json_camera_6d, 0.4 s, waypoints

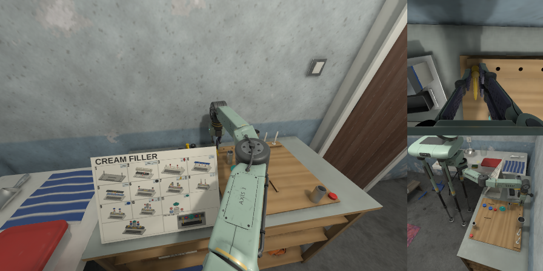R 72 59 850, -1 80 60, 99 -9 14, 15. Base. Head -9 34. Camera 1362, 0 -83 -55
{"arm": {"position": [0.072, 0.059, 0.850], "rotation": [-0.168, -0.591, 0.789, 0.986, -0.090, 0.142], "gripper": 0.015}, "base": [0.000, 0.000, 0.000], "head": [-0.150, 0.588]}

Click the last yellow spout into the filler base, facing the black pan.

{"arm": {"position": [0.063, 0.012, 0.815], "rotation": [-0.168, -0.592, 0.789, 0.986, -0.090, 0.142], "gripper": 0.000}, "base": [0.000, 0.000, 0.000], "head": [-0.150, 0.588]}
